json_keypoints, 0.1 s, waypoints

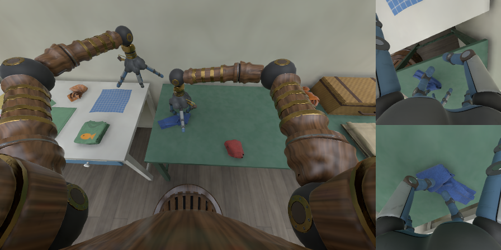R 645 45 881, 1 -4 -100, -11 99 -4, 30, tips 0 -25 179, 146 0 158, 0 25 179, -146 0 157. L 827 324 988, 0 0 -100, 94 35 0, 36, tips 0 28 179, 146 0 157, 0 -28 179, -146 0 157. Base. Head 0 56. Camera 110 3 1546, 55 0 -83, 1 -100 0
{"right": {"points": [644.1, 50.0, 1001.3, 647.5, 20.4, 882.3, 642.2, 70.4, 880.4], "thumb": [0.0, -24.9, 179.2], "index": [146.1, 0.0, 157.6], "middle": [-0.1, 25.0, 179.0], "ring": [-146.2, 0.1, 157.2]}, "left": {"points": [826.9, 324.1, 1108.2, 853.3, 333.4, 988.1, 800.5, 313.8, 988.2], "thumb": [0.0, 28.0, 178.6], "index": [146.2, -0.1, 157.5], "middle": [-0.1, -27.9, 178.5], "ring": [-146.2, 0.0, 157.4]}, "base": [0.0, 0.0, 0.000], "head": [0.005, 0.979]}

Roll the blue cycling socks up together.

{"right": {"points": [646.7, 26.0, 1011.4, 649.6, 0.9, 891.5, 644.3, 49.9, 891.2], "thumb": [0.0, -24.0, 178.6], "index": [146.5, 0.0, 157.4], "middle": [0.1, 24.9, 178.2], "ring": [-146.2, 0.1, 157.9]}, "left": {"points": [827.1, 323.0, 1108.3, 853.5, 333.2, 988.4, 800.8, 313.2, 988.3], "thumb": [0.0, 27.9, 178.6], "index": [145.6, -0.1, 157.3], "middle": [-0.2, -28.0, 178.5], "ring": [-146.4, 0.0, 157.7]}, "base": [-0.3, -0.6, 0.001], "head": [0.009, 0.979]}
